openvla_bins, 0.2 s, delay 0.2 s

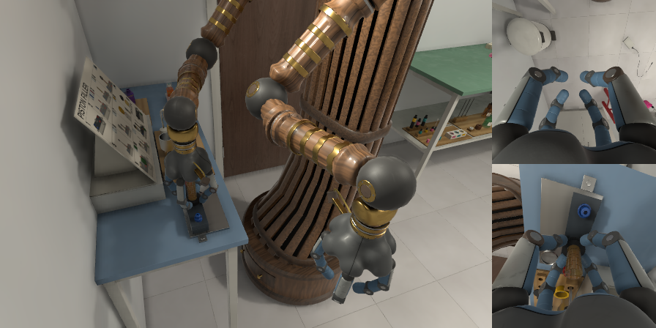R -161 96 909, -1 77 63, -98 -14 15, 41, tips 0 -31 179, 30 0 179, 0 29 178, -30 0 179. L 206 243 640, -1 76 65, 49 -56 67, 40, tips 0 30 179, 30 0 179, 0 -30 179, -30 0 179. Base. Camera 1514, 2 -77 -63

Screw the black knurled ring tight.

128 128 128 125 192 180 34 128 128 128 128 128 128 128 128 128 128 128 128 128 128 128 128 128 128 53 128 128 128 128 128 128 128 128 128 128 128 128 128 128 128
